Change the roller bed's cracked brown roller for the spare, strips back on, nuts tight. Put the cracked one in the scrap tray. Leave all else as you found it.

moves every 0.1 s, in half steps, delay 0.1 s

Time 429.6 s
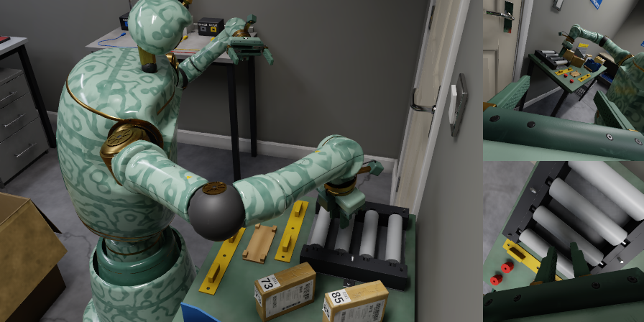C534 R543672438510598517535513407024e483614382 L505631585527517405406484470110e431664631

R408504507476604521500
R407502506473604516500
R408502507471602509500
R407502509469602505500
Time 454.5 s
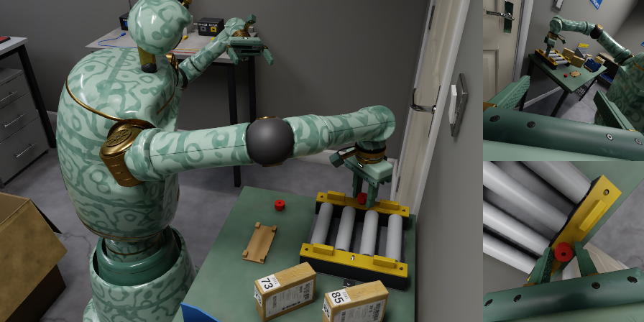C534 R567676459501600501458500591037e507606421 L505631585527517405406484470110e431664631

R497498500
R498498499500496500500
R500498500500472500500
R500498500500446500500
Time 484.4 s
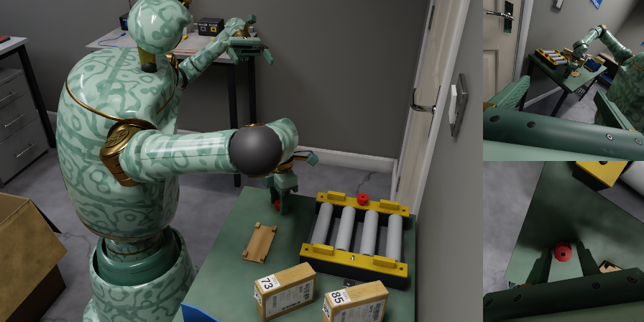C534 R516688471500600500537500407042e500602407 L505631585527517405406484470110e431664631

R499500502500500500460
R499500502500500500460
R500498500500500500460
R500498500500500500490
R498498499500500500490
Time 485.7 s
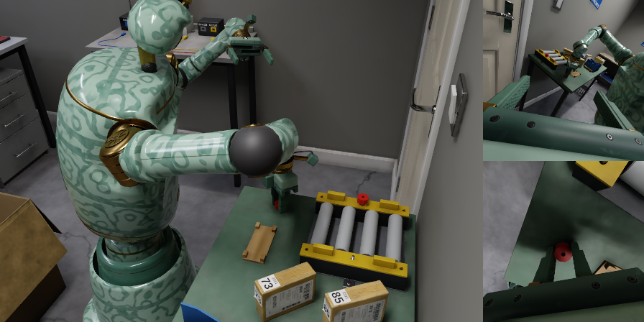C534 R517686471500600500537500407027e500602407 L505631585527517405406484470110e431664631

R506446487500486500500
R514440475500470500500
R523452462500454500500
R529470449500440500500
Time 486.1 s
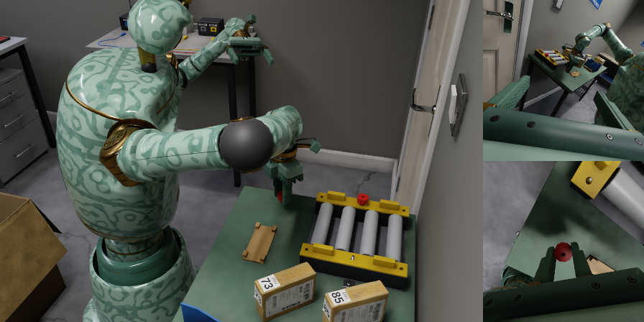C534 R519677466500600501555500417027e495596403 L505631585527517405406484470110e431664631

R540482431499420502500
R547482419499404502500
R553482413498394499500
R555482410498390499500e472512462
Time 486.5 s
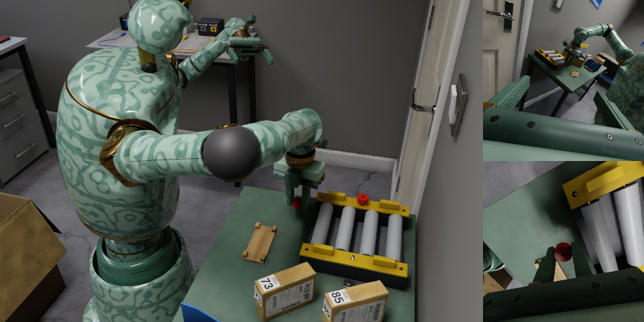C534 R529673451500600501594500467027e489596394 L505631585527517405406484470110e431664631

R555482407498388499500e478528462
R555482407498388499500e481522470
R555480407498388499500e486514480
R554480409497390500500e491512486
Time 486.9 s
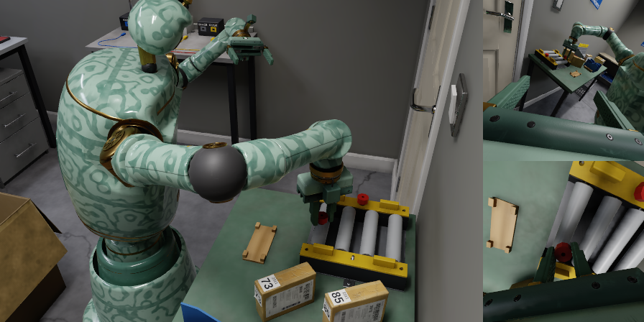C534 R540669432501600501590499544027e484600388 L505631585527517405406484470110e431664631

R550484416497400500500
R543488426497412500500
R533496444498432499500
R523508462498450499500
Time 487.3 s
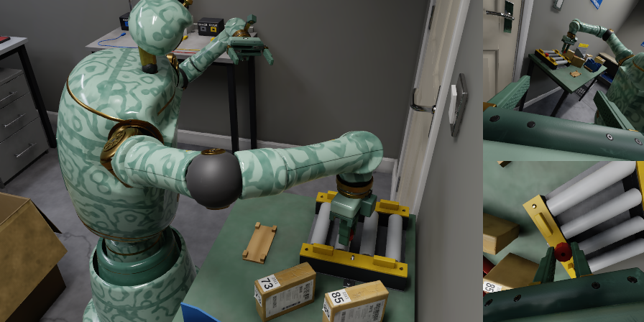C534 R550667416500600501547499588027e484602387 L505631585527517405406484470110e431665631

R513524479497472500500
R505530491499488502500
R501520498500496500500
R500506500
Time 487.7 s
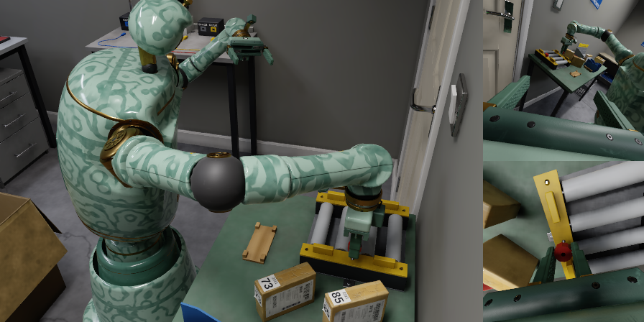C534 R552672413500600501535499594027e485604387 L505631585527517405406484470110e431665631

hold
hold
R499504502
R497508503
R497512503
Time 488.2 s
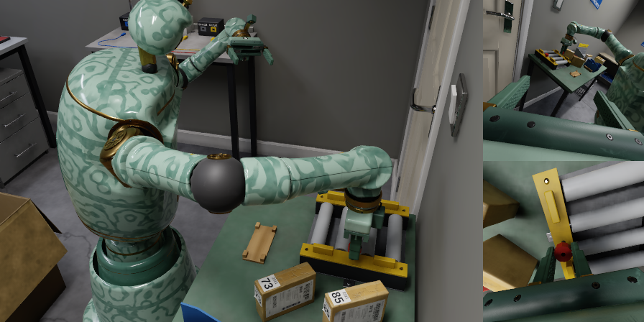C534 R551673414500600501535499594027e485604387 L505631585527517405406484470110e431665631

R497512500
R498510499
R498510499
R497510500500500500500
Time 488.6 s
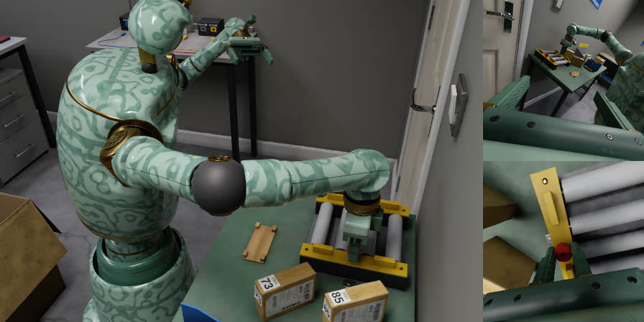C534 R551674414501600500535499594027e486605387 L505631585527517405406484470110e431665631

R499504502
hold
hold
R499500502500526500500
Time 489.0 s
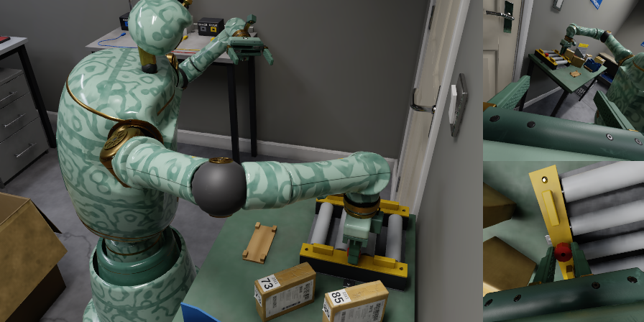C534 R551675413501600500535499594027e486606387 L505631585527517405406484470110e431665631

R499500502500556500500
R499500502501588498500e500516494
R499500502501608498500
R499500502501618498500
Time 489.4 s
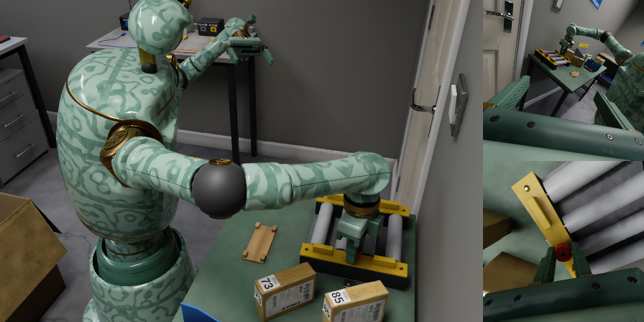C534 R551675413501600500573499569027e486608386 L505631585527517405406484470110e431665631

R499500502501622498500
R500500503501622498500
R500500503500622497500
R500500503500620497500
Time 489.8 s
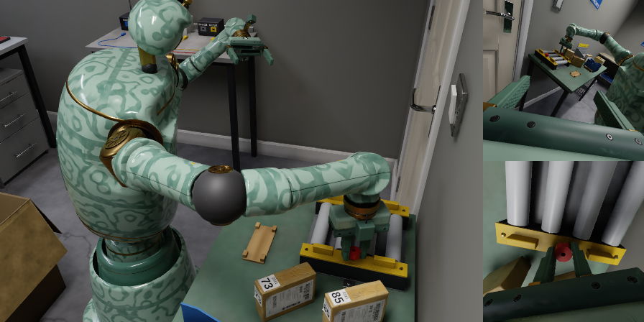C534 R551675413500600500599500489027e486609385 L505631584527517405406484470110e431665631

R500500503500622497500
R503500503500622497500
R503500503500622497500
R503500503500622497500
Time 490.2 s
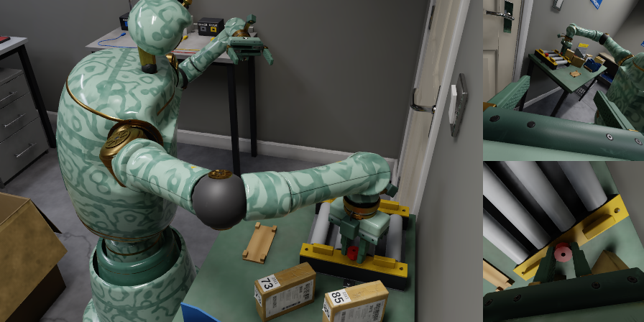C534 R551675413500600501556501417027e486612385 L505631584527517405406484470110e431665631

R503500503500622497500e498502499
R503500503500620497500
R504498501500622497500
R504498501498620499500
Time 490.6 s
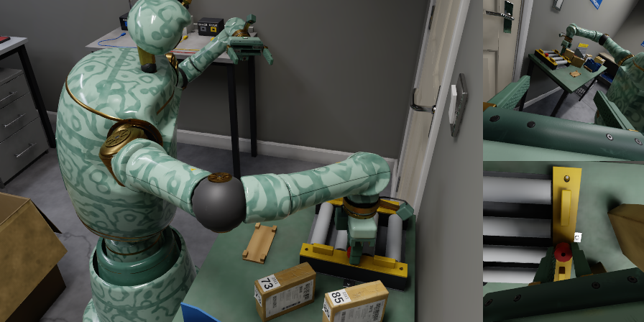C534 R551675414500600501473501404027e485613384 L504631585527517405406484470110e431664631

R503498500498620499500
R503498500498622499500
R503498500498622499500
R503498500498620499500
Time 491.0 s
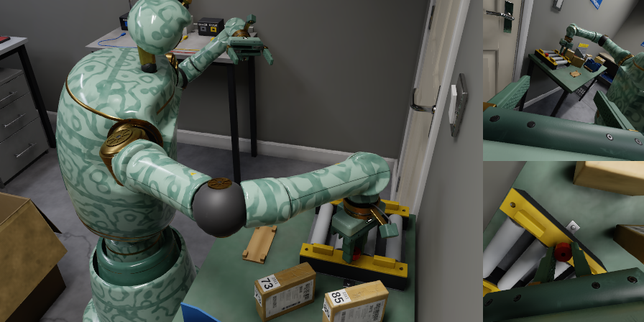C534 R551675414500600501409501459027e485615384 L505631585527517405406484470110e431664631

R503498500498620499500e500502500
R503498500498622499500
R502498501498622499500
R500498500500620497500
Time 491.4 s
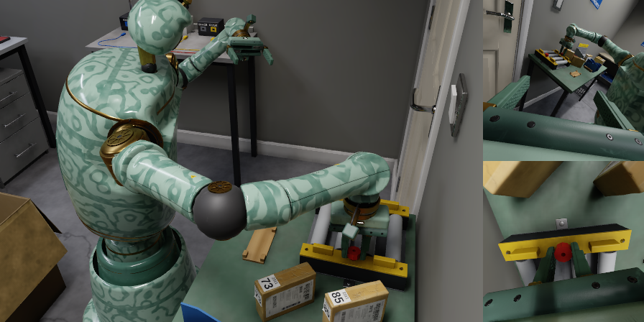C534 R551675414500600501410500543027e486616384 L505631585527517405406484470110e431665631

R500498500500618497500
R500498500500602497500
R500498500500574500510
R499498502500540500500
